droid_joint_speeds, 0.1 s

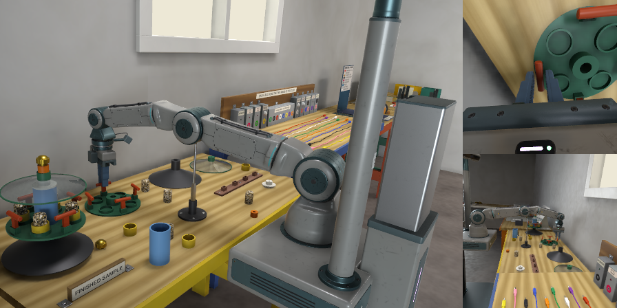R joints -10 75 -2 27 2 78 113, 777 125 55, 0 0 -100, -97 24 0, 18. Torso joints 460. Base. Camera -296 884 570, 56 -78 -29, -80 -60 7

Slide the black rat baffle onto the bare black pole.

[0.20, -0.55, 0.10, 0.71, 0.14, -0.24, -0.13, 0.84, -0.001, 0.000, 0.000, 0.00]
